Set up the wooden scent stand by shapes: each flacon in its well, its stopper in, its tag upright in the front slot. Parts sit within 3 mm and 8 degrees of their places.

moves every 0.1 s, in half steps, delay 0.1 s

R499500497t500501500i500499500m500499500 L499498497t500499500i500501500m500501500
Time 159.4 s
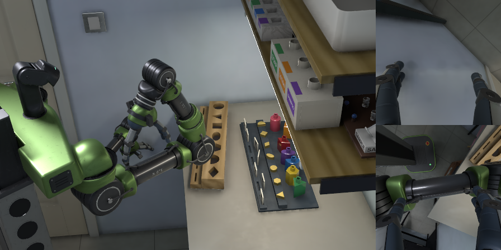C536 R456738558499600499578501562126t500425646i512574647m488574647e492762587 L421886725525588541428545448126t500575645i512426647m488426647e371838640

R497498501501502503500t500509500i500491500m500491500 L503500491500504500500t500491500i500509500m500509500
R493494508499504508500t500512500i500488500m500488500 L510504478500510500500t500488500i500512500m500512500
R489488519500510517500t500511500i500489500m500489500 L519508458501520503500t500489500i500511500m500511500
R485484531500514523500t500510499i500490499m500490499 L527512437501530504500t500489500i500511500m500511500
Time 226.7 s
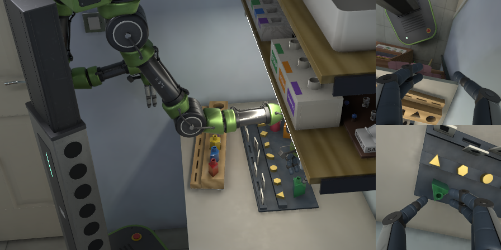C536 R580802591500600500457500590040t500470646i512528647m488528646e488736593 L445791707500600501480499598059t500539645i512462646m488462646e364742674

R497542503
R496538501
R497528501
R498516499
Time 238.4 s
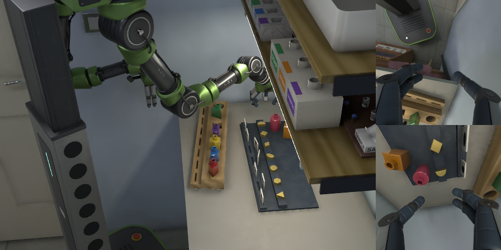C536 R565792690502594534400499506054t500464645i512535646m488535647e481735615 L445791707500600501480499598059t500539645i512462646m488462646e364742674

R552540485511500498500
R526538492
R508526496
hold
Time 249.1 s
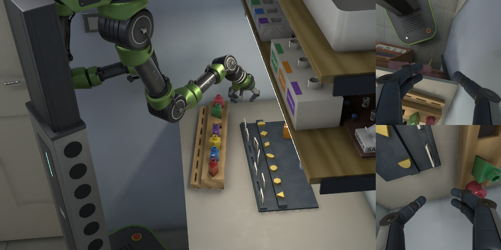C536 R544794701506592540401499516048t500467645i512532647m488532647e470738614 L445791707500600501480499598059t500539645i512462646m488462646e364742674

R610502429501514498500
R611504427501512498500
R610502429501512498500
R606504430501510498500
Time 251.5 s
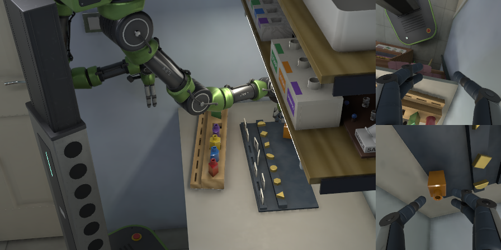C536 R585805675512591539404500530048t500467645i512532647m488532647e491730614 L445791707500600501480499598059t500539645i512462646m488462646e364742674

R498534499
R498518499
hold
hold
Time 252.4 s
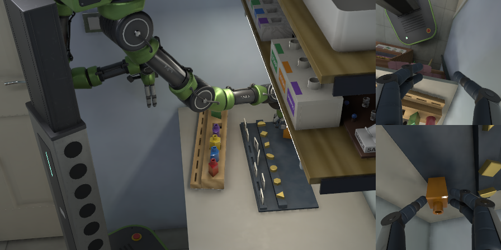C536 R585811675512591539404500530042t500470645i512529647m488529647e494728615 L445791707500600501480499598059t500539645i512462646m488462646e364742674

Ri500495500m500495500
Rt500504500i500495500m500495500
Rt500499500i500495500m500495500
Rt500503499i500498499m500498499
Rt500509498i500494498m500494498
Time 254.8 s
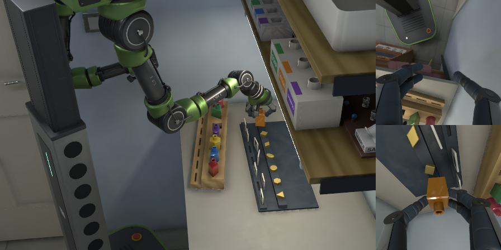C536 R554796678508592539402500520032t500475645i512524646m488524647e468742603 L445791707500600501480499598059t500539645i512462646m488462646e364742674

R369486510499486502500
R371486511499488502500
R379490512499490502500
R390496511501492503500
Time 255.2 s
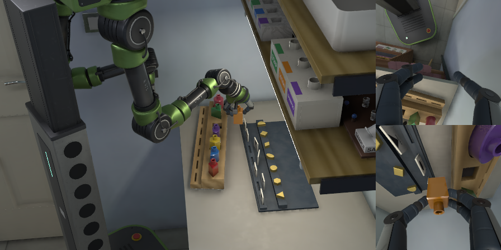C536 R532794681504592540401499512032t500475645i512524646m488524647e456745595 L445791707500600501480499598059t500539645i512462646m488462646e364742674

R410506508501494503500
R430514505502494501500
R457520502
R478522501500498500500
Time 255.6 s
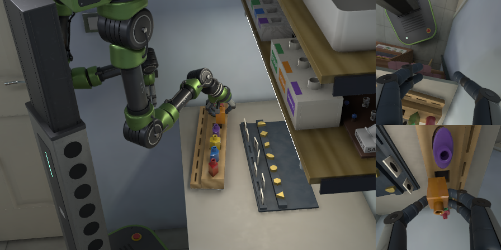C536 R515795682502592540400499508032t500475645i512524646m488524647e450745589 L445791707500600501480499598059t500539645i512462646m488462646e364742674

hold
R498506499
hold
hold
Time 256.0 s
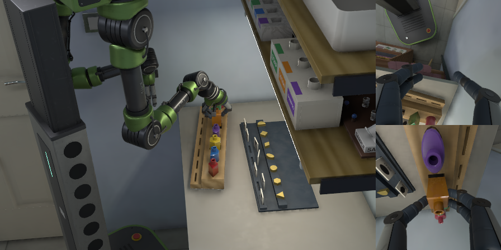C536 R513798683502592540400499507032t500475645i512524646m488524647e450745588 L445791707500600501480499598059t500539645i512462646m488462646e364742674

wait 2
R498500499
R498504499
R498508499
R499510497
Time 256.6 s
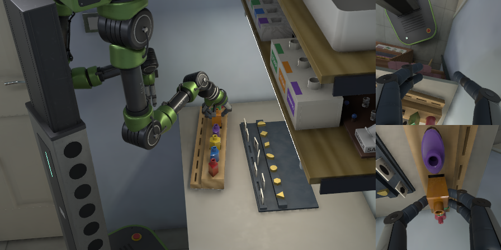C536 R513798683502592540400499507032t500475645i512524646m488524647e450745588 L445791707500600501480499598059t500539645i512462646m488462646e364742674

R499512497
R499512497
R498512499
R498510499
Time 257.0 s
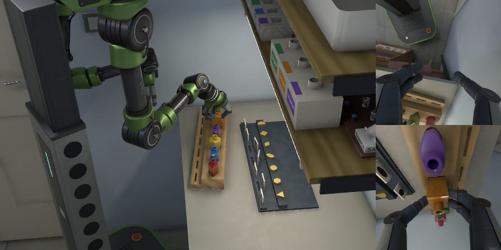C536 R513800682502592540400499507032t500475645i512524646m488524647e450745588 L445791707500600501480499598059t500539645i512462646m488462646e364742674

R498512499
R499512497
R499512497
R501510498
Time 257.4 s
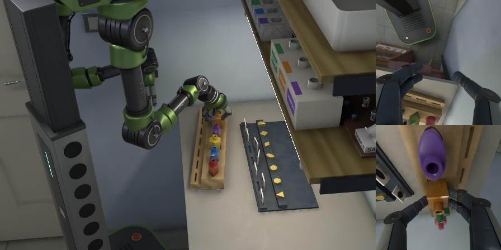C536 R513803682502592540400499507032t500475645i512524646m488524647e450745588 L445791707500600501480499598059t500539645i512462646m488462646e364742674

R499510497
hold
hold
R498500499
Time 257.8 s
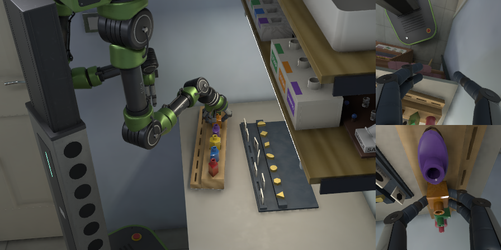C536 R513804682502592540400499507032t500475645i512524646m488524647e450745588 L445791707500600501480499598059t500539645i512462646m488462646e364742674

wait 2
Rt500506499i500494499m500494499
Rt500499500i500499500m500499500
Rt500499500i500502500m500502500
Rt500498500i500503500m500503500
Rt500497500i500504500m500504500
Rt500496500i500504500m500504500
Rt500497500i500504500m500504500
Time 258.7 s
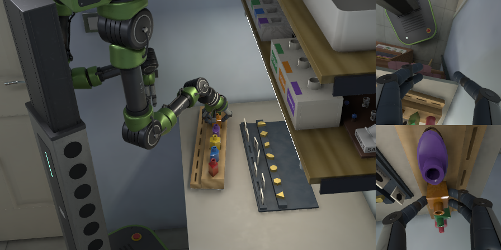C536 R513805682502592540400499507038t500472645i512527647m488527647e450745588 L445791707500600501480499598059t500539645i512462646m488462646e364742674

hold
hold
Rt500499501
R498492495
R498478489
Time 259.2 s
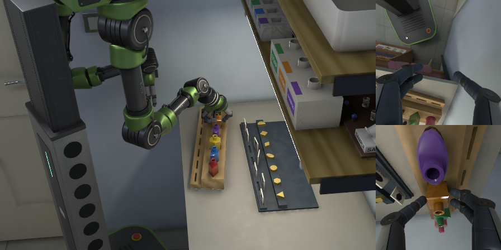C536 R513805682502592540400499507045t500469645i512531647m488530647e450745588 L445791707500600501480499598059t500539645i512462646m488462646e364742674

R499458478497502501500
R500438466497506501500
R511432446495512502500
R526440422492520504500
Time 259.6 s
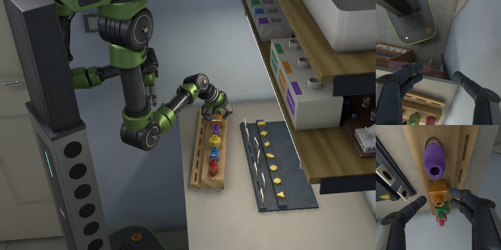C536 R513797679502592539400498509045t500468646i512531647m488530647e449745586 L445791707500600501480499598059t500539645i512462646m488462646e364742674

R545460404489528507500
R559484394487534508500
R569504391487538508500
R573518390484540509500
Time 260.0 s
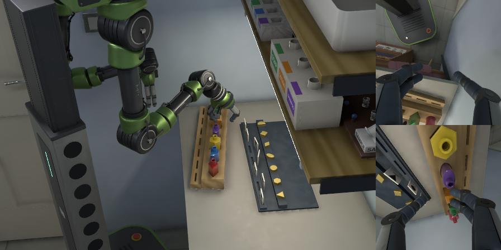C536 R520791663504594533403495525045t500468646i512531647m488531647e446745583 L445791707500600501480499598059t500539645i512462646m488462646e364742674

R575524393484542509500
R572526394482542508500
R571526396482544508500
R571524396482544508500
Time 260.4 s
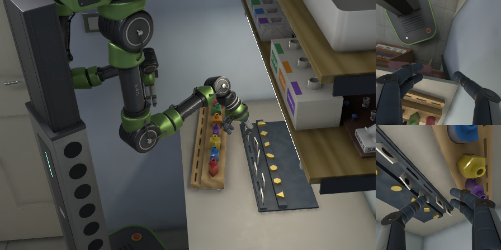C536 R533795645506597524413493548045t500468646i512531647m488531647e448745585 L445791707500600501480499598059t500539645i512462646m488462646e364742674

R571524396484544509500
R572524394484542509500
R573526392482542508500
R575526393482542508500
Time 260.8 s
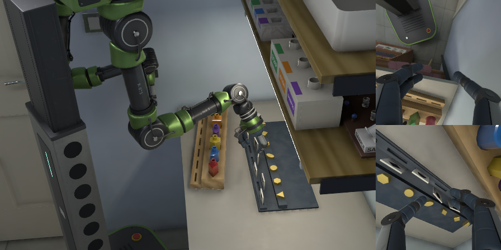C536 R545800627505599513428494569045t500468646i512531647m488531647e454745589 L445791707500600501480499598059t500539645i512462646m488462646e364742674

R574526395485538507500
R570528400487534506500
R561528412490528505500
R550530426490522503500
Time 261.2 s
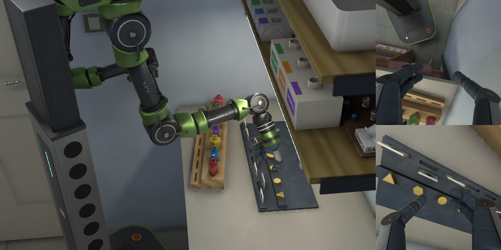C536 R558805610502600504445497583045t500468646i512531647m488531647e465744592 L445791707500600501480499598059t500539645i512462646m488462646e364742674

R533528448493516502500
R518528468
R507520486
R502512494498502499500
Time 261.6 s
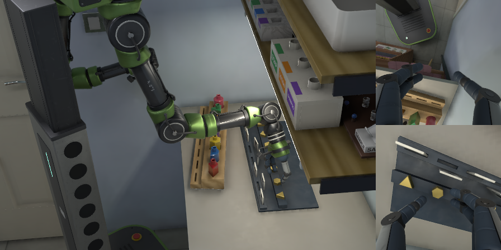C536 R563810601500600501452499588045t500468646i512531647m488531647e473742593 L445791707500600501480499598059t500539645i512462646m488462646e364742674

hold
hold
hold
R497510501t500505500i500496500m500495500
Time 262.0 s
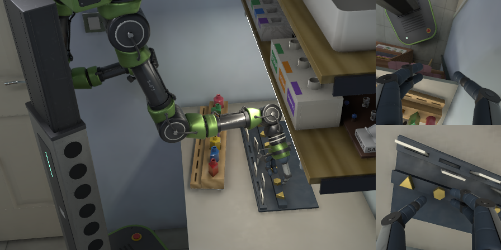C536 R564811601500600500453500588045t500468646i512531647m488531647e473742593 L445791707500600501480499598059t500539645i512462646m488462646e364742674

R497520503499502502500t500506500i500495500
R497526503i500495500m500495500
R497524501t500504499i500497499m500497499
R498516499t500501500i500498500m500499500
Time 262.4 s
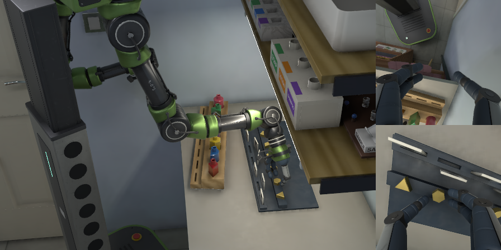C536 R564814601499600500454500589035t500474646i512526647m488526647e474741593 L445791707500600501480499598059t500539645i512462646m488462646e364742674

hold
hold
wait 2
Rt500506500i500495500m500495500
hold
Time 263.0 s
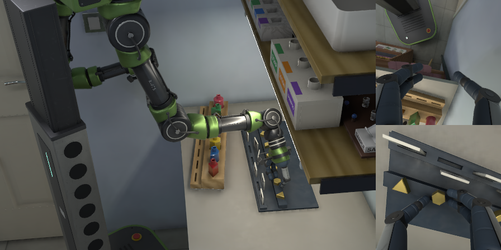C536 R563816601499600500454500589034t500474646i512525647m488525647e475741594 L445791707500600501480499598059t500539645i512462646m488462646e364742674

Rt500506500i500495500m500495500
Rt500506500i500495500m500495500
Rt500506500i500495500m500495500
Rt500501500i500499500m500495500
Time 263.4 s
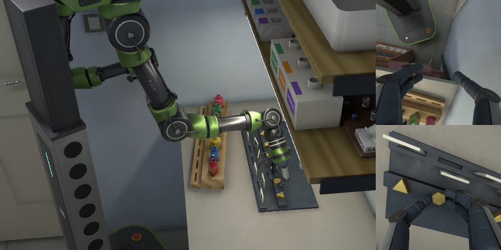C536 R564816601499600500454500589022t500480646i512520647m488520647e475741594 L445791707500600501480499598059t500539645i512462646m488462646e364742674

Rt500504498i500497499m500498499
Rt500509497i500493498m500495498
Rt500514494i500490496m500492496
Rt500514494i500488496m500490496
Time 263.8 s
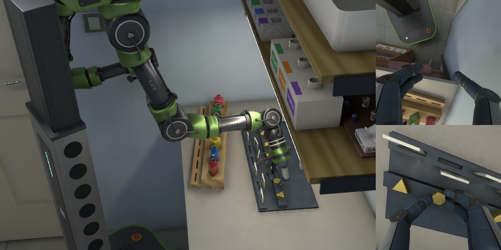C536 R563816601499600500454500589019t500482646i512519647m488518647e475741594 L445791707500600501480499598059t500539645i512462646m488462646e364742674

Rm500491497
hold
Rt500512496
Ri500487496
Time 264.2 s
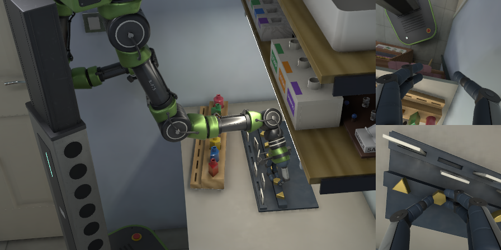C536 R564816601499600500454500589018t500483645i512519647m488517646e475741594 L445791707500600501480499598059t500539645i512462646m488462646e364742674

hold
hold
R497484501
R495468502
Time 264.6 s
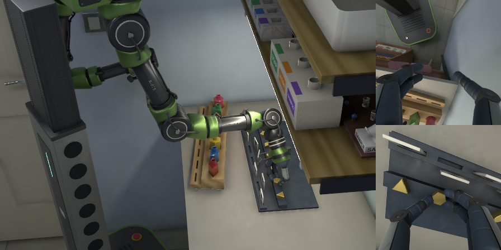C536 R564816601499600500454500589018t500483645i512519647m488517646e475741594 L445791707500600501480499598059t500539645i512462646m488462646e364742674

R488448509500496500500
R476438519500488500500
R452436538500478500500
R431440556502468501500
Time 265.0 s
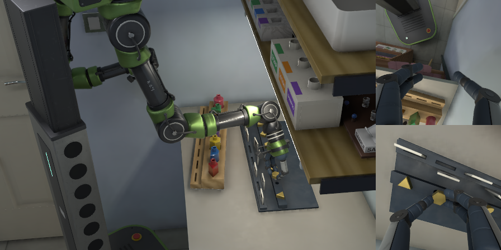C536 R562808603499600500450500587018t500483645i512519647m488517646e472742593 L445791707500600501480499598059t500539645i512462646m488462646e364742674

R416450568502462501500
R413456571501458503500
R415464571499456502500
R420466569501454503500
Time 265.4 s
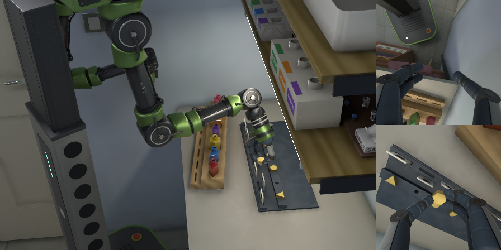C536 R548799614499600500433500574018t500483645i512519647m488517646e460744591 L445791707500600501480499598059t500539645i512462646m488462646e364742674

R421468567501454503500
R421468565501454503500
R421468567501454503500
R419468566501454503500
